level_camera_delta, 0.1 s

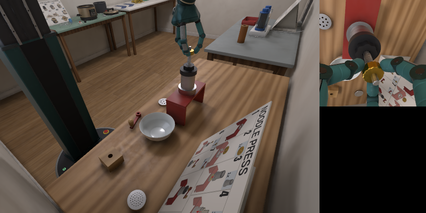R 100 238 606, 15 96 -23, 58 -28 -77, 27, tips 0 -22 152, 18 11 152, -19 11 152. Base. Camera 526, -3 64 77, 100 5 0

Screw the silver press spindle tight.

R500500500499556500486t500515494i481490490m518490490 B500500500
